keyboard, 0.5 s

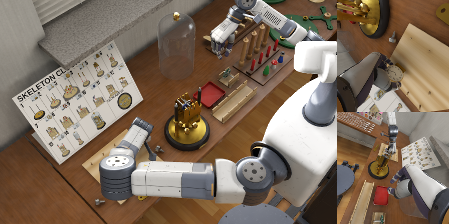R 191 1037 1021, 8 99 -15, -87 -1 -49, 4, tips 15 33 124, 16 61 126, 7 43 74, -10 40 66, -22 39 60. L -176 1264 752, -66 75 3, -61 -50 -61, 38, tips 15 -11 124, 15 -84 125, 6 -44 71, -10 -40 63, -21 -39 57. Base. Camera 1322, -2 81 59, 100 2 0

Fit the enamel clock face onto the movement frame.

R> x1 L> r25 x15 thumb -1 -3 0 index 0 3 0 middle 0 0 -5 ring 0 0 -4 little -1 -1 -3
